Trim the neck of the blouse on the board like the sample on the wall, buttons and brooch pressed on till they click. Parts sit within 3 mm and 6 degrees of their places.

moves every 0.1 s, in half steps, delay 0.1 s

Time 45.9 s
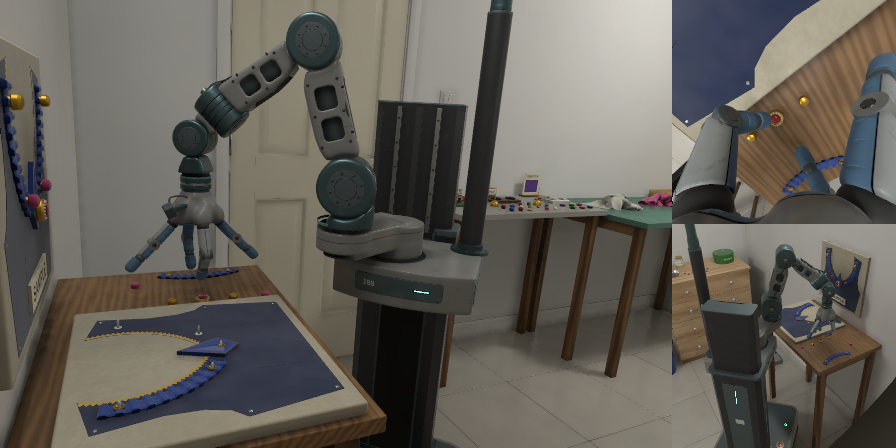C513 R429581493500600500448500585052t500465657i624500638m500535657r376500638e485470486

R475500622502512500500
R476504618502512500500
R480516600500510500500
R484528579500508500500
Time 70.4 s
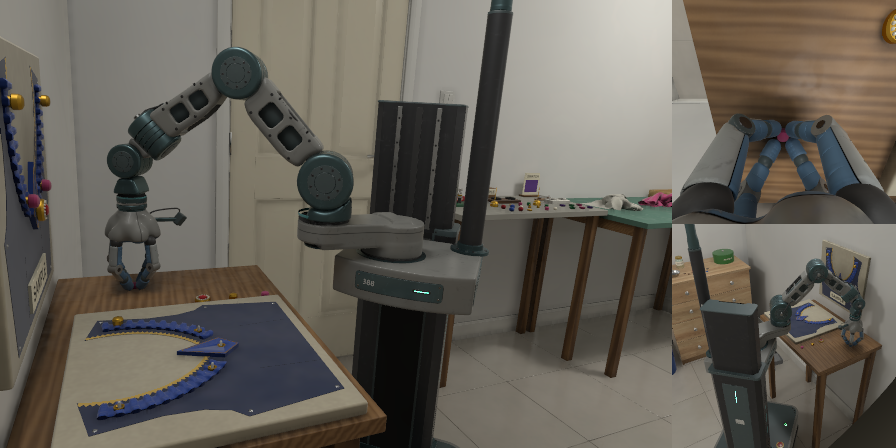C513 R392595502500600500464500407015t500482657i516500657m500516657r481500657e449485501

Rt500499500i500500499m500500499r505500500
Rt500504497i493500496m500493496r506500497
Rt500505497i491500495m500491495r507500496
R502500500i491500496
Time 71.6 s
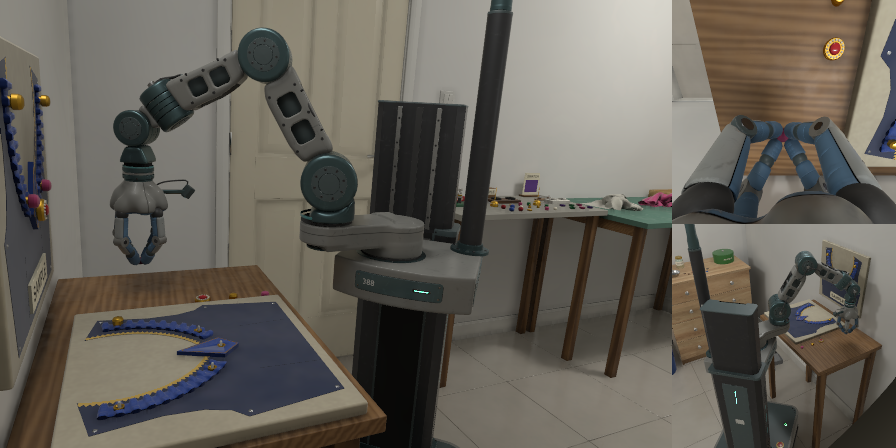C513 R401578492499600500464500407011t500484657i514500657m500514657r483500657e461476496

R587500398
R587500400
R589500398
R589502398500498498500
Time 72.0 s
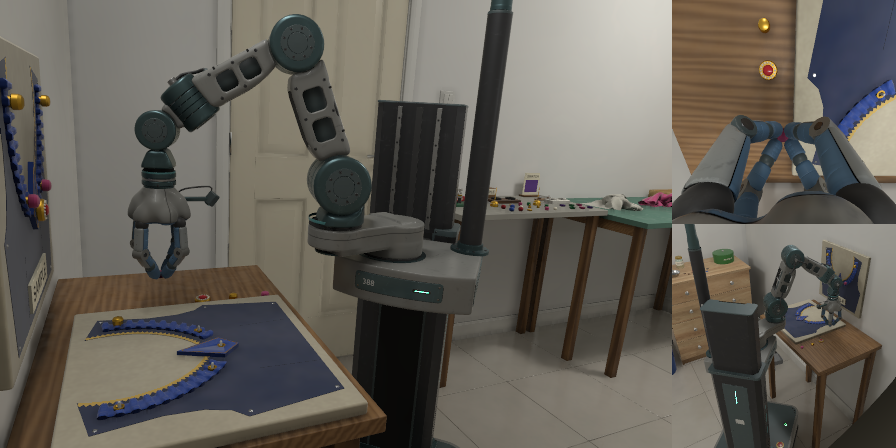C513 R419577471499600500464500407011t500484657i514500657m500514657r483500657e476472485

R587500398
R582500403
R576502415
R558504435
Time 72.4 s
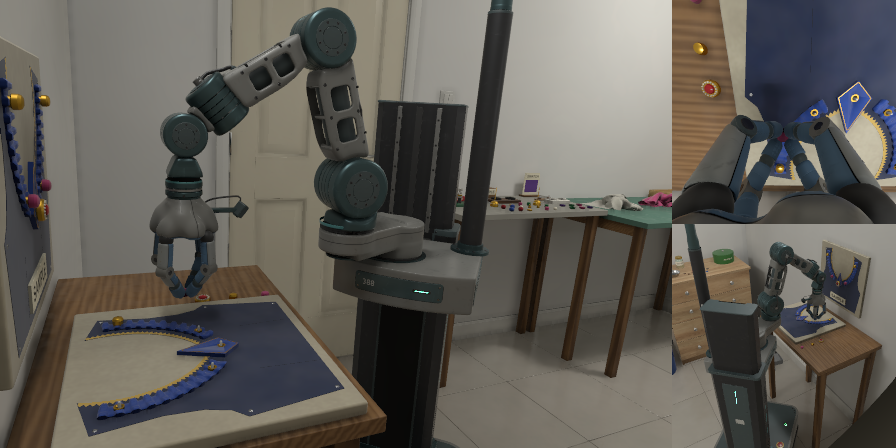C513 R437578450500600500465500406011t500484657i514500657m500514657r483500657e488470476

R535506460
R514506481
R507504492
R503502495
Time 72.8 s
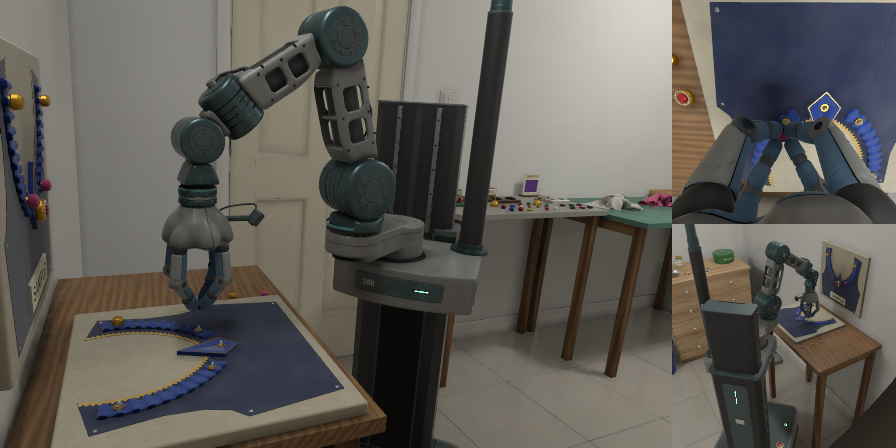C513 R444579443500600500465500406011t500484657i514500657m500514657r483500657e493470472

hold
hold
hold
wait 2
R502516500i492500496m501493496
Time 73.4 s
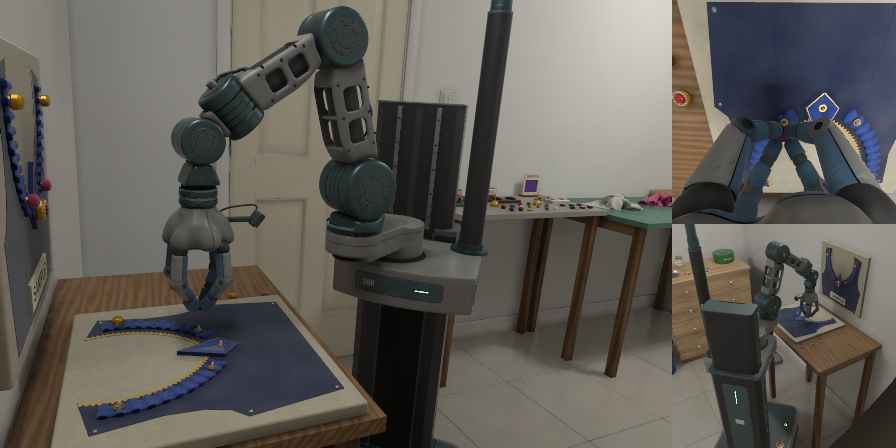C513 R444579442500600500465500406011t500484657i514500657m500514657r483500657e493470472

R502532498m501493496
R502538498m501493497
R500534500m501493497
R500528500m501493497
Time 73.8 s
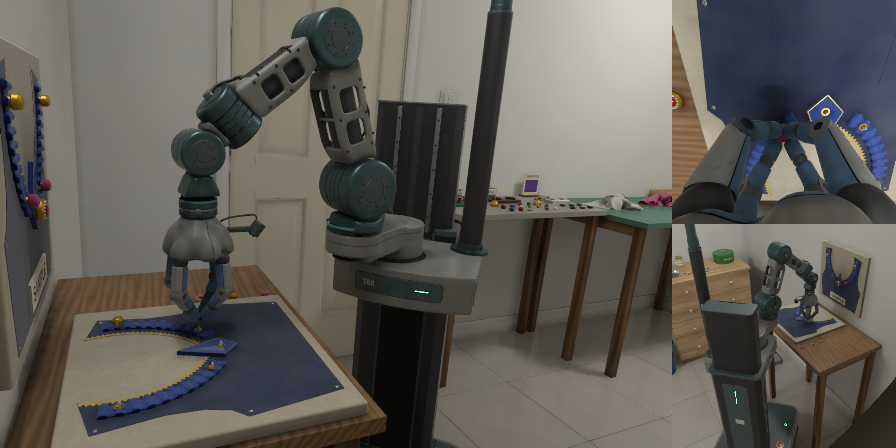C513 R444584442500600500465500406011t500484657i514500657m500514657r483500657e490471470

R500524500
R500522500
R500520500
R500528500
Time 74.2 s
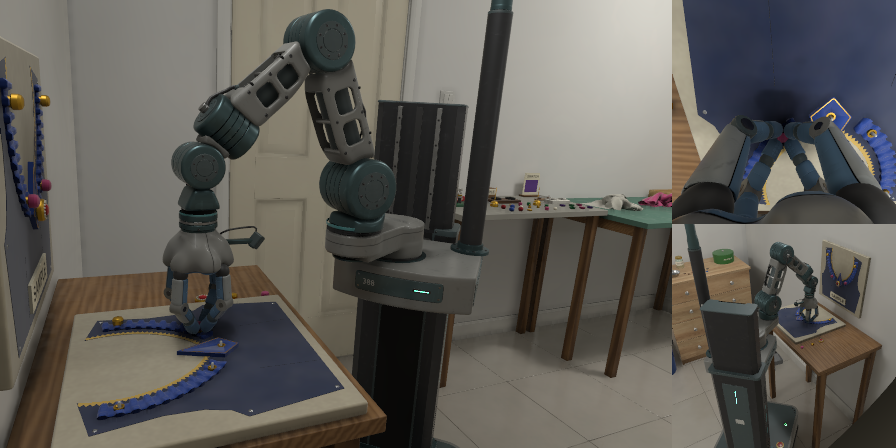C513 R444588442500600500465500406011t500484657i514500657m500514657r483500657e487472468

R500530500
R500520502
R500508502
R500498500
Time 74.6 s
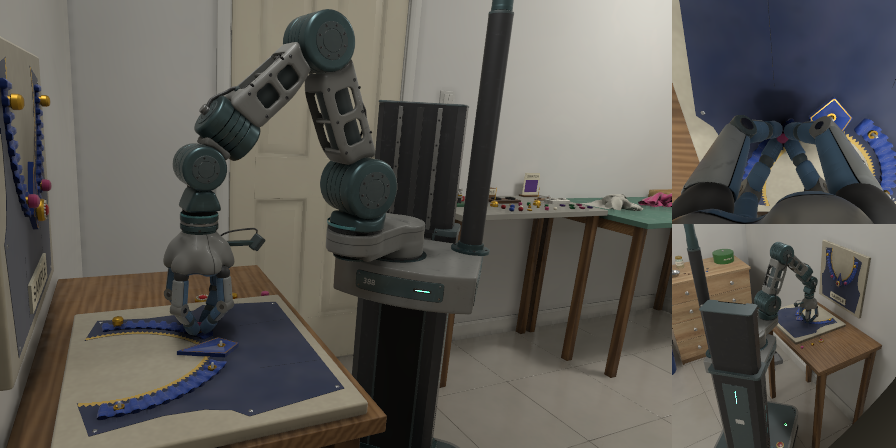C513 R444589442500600500465499406012t500484657i513500657m500514657r483500656e487472468

R500492500
R500492500
hold
hold
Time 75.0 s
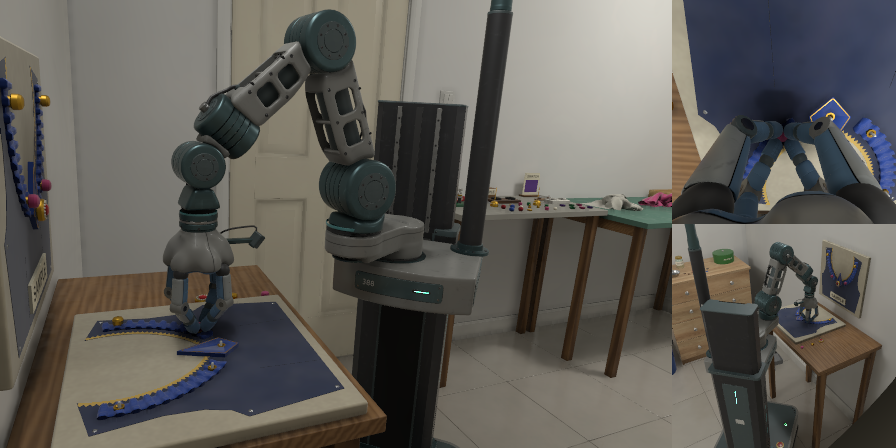C513 R444588442500600500465500406011t500484657i513500657m500514657r484500657e488472469

hold
Ri495500498m500493497
Rt500501499i498500499m500497498r502500499
Rt500499500i501500500m500501500r499500500
Rt500497500i503500500m500503500r496500501
Rt500495500i505500500m500505500r494500500
